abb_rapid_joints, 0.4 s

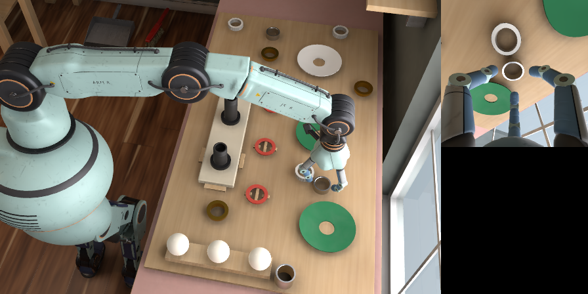R joints 82 77 34 8 66 -12, 68 -714 67, 0 -5 -100, 29 -96 4, 60, tips 0 -41 147, 32 18 146, -32 18 147. Torso joints 283. Base. Camera -686 -619 1187, 57 14 -81, 23 -97 -1
MoveAbsJ [82.2,76.8,34.2,8.0,65.6,-11.9], vmax, fine, tool0;
g_MoveTo 60.4;
Set_thumb [0.0,-40.6,146.6];
Set_index [32.0,18.4,146.4];
Set_middle [-32.2,18.4,146.5];
Set_torso [282.9];
Set_base [0.0,0.0,0.0];

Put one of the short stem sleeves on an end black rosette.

MoveAbsJ [81.9,81.1,30.2,7.8,66.1,-11.5], vmax, fine, tool0;
g_MoveTo 64.9;
Set_thumb [0.0,-41.1,146.7];
Set_index [35.0,20.3,147.1];
Set_middle [-35.1,20.5,147.2];
Set_base [0.0,0.1,0.0];
